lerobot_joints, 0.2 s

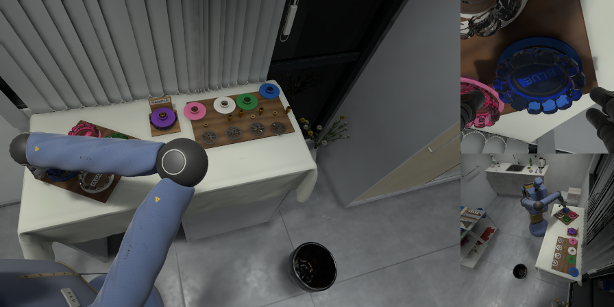R joints 119 -3 -87 119 -56 2 54, 422 388 968, 11 49 -87, -98 22 0, 134, tips 0 -79 177, 15 77 178, -15 77 178. Torso joints 479. Base. Camera 361 -397 1908, 45 25 -86, 58 -81 7
{"j1.pos": 119.3, "j2.pos": -3.2, "j3.pos": -87.4, "j4.pos": 119.5, "j5.pos": -56.3, "j6.pos": 1.7, "j7.pos": 53.9, "grip.pos": 88, "thumb_x.pos": 0.0, "thumb_y.pos": -79.4, "thumb_z.pos": 176.6, "index_x.pos": 15.2, "index_y.pos": 77.3, "index_z.pos": 178.1, "middle_x.pos": -15.2, "middle_y.pos": 77.2, "middle_z.pos": 178.3, "t1.pos": 479.1, "forward.pos": 0.0, "left.pos": 0.0, "turn_left.pos": 0.0}

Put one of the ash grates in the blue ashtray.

{"j1.pos": 119.1, "j2.pos": -3.3, "j3.pos": -87.7, "j4.pos": 119.6, "j5.pos": -56.3, "j6.pos": 1.2, "j7.pos": 53.9, "grip.pos": 88, "thumb_x.pos": 0.0, "thumb_y.pos": -80.0, "thumb_z.pos": 176.7, "index_x.pos": 15.2, "index_y.pos": 77.7, "index_z.pos": 178.0, "middle_x.pos": -15.2, "middle_y.pos": 77.3, "middle_z.pos": 178.2, "t1.pos": 505.5, "forward.pos": 0.0, "left.pos": 0.0, "turn_left.pos": 0.0}
